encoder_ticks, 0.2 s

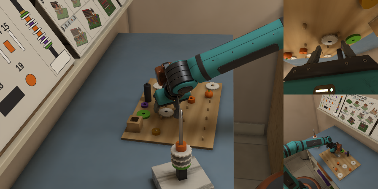R joints -8 -7 122 -39 55 85, 616 -44 859, 31 -48 -82, 84 54 0, 65. Camera 423 1002 1564, 22 -83 -52, -97 -22 -7
1962,1968,3438,1600,2675,3015,65

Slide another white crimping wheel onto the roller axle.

1962,1973,3448,1594,2663,3026,65
